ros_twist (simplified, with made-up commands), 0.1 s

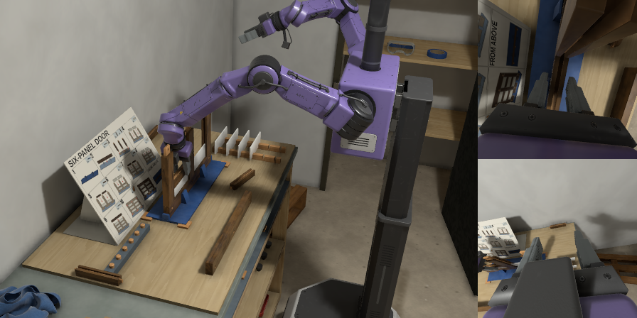R 514 -157 1330, 87 0 -49, 0 -100 0, 60. L 603 268 982, 0 -34 -94, -100 0 0, 34. Base. Camera -12 1736 1924, 24 -84 -49, -96 -29 3

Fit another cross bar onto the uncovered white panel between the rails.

right_twist: {linear: {x: 0.000, y: 0.000, z: 0.000}, angular: {x: 0.00, y: 0.00, z: 0.00}}
right_gripper: {position: 0.060}
left_twist: {linear: {x: 0.001, y: 0.000, z: 0.058}, angular: {x: 0.00, y: 0.00, z: 0.00}}
left_gripper: {position: 0.034}
cmd_vel: {linear: {x: 0.000, y: 0.000}, angular: {z: 0.00}}
